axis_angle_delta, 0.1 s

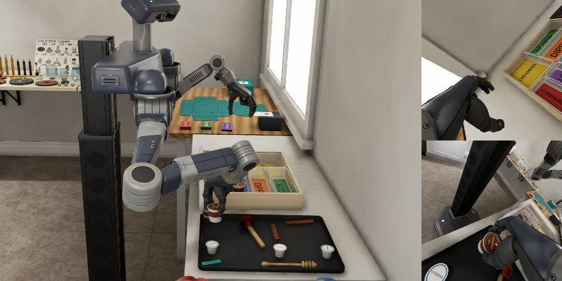R 269 -248 868, 0 0 -100, -50 87 0, 37, tips 15 21 124, 24 73 126, 7 73 126, -10 41 57, -22 41 51. L 397 420 983, 0 0 -100, -97 26 0, 70, tips 15 -4 124, 24 -89 126, 6 -89 125, -10 -40 66, -21 -39 60. Base. Camera 211 -1525 1531, 3 94 -33, 100 -2 2

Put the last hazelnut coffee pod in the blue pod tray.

right position: 0.5 3.9 2.5; rotation: -0.15 0.96 0.23 0.1; gripper: 2.2; thumb: 0.0 0.8 -0.2; index: 0.0 -0.3 0.0; middle: 0.0 -0.4 -0.1; ring: 0.0 0.1 -0.1; little: 0.0 0.0 0.0
left position: 0.0 0.0 0.0; gripper: 7.1; thumb: 0.0 0.0 0.0; index: 0.0 0.0 0.0; middle: 0.0 0.0 0.0; ring: 0.0 0.0 0.0; little: 0.0 0.0 0.0
base: 0.0 0.0 0.0
